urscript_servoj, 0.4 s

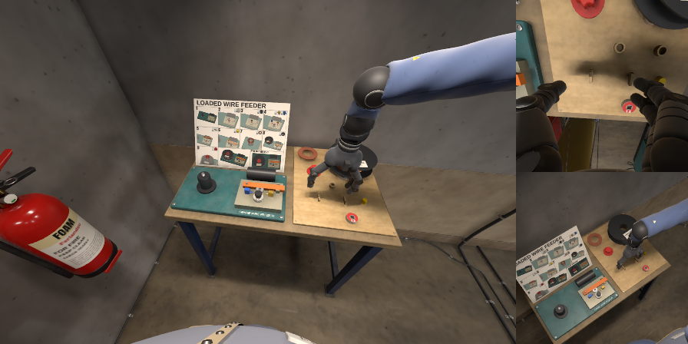R joints 119 39 -124 124 -65 11 -99, 629 -191 85, 0 1 -100, 1 -100 -1, 116, tips 0 -74 177, 15 64 178, -15 64 178. Torso joints 606. Camera 137 6 614, 70 11 -71, 15 -99 0
servoj([2.0855, 0.6736, -2.1571, 2.1707, -1.1412, 0.1908, -1.7343])
rq_move(61)
set_thumb([0.000, -0.074, 0.177])
set_index([0.015, 0.064, 0.178])
set_middle([-0.015, 0.064, 0.178])
set_torso([0.606])

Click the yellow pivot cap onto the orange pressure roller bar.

servoj([2.1309, 0.8471, -2.2538, 2.1551, -1.1741, 0.1685, -1.9386])
rq_move(115)
set_thumb([0.000, -0.059, 0.176])
set_index([0.015, 0.045, 0.178])
set_middle([-0.015, 0.045, 0.178])
